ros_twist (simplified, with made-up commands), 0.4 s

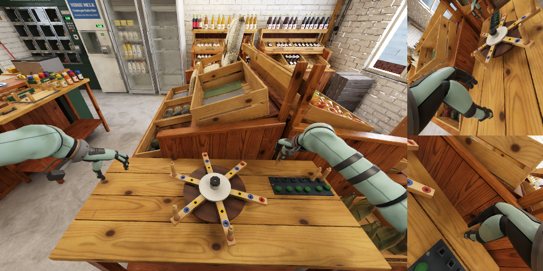R 582 -310 958, 0 0 -100, 99 17 0, 7, tips 14 30 106, 18 50 106, 3 49 106. L 453 304 1012, 0 0 -100, -63 77 0, 58, tips 13 -3 105, 18 -75 105, 3 -75 105. Base. Head 1 32. Camera 134 2 1412, 79 1 -61, 1 -100 0

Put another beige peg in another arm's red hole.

right_twist: {linear: {x: 0.058, y: 0.267, z: 0.016}, angular: {x: 0.01, y: 0.01, z: 0.02}}
right_gripper: {position: 0.000}
right_thumb: {thumb_x: 0.000, thumb_y: 0.000, thumb_z: 0.000}
right_index: {index_x: 0.000, index_y: 0.000, index_z: 0.000}
right_middle: {middle_x: 0.000, middle_y: 0.000, middle_z: 0.000}
left_twist: {linear: {x: -0.001, y: 0.001, z: 0.000}, angular: {x: 0.00, y: 0.00, z: 0.00}}
left_gripper: {position: 0.059}
left_thumb: {thumb_x: 0.000, thumb_y: 0.000, thumb_z: 0.000}
left_index: {index_x: 0.000, index_y: 0.000, index_z: 0.000}
left_middle: {middle_x: 0.000, middle_y: 0.000, middle_z: 0.000}
cmd_vel: {linear: {x: 0.000, y: 0.000}, angular: {z: 0.000}}
head: {pan: 0.00, tilt: 0.00}
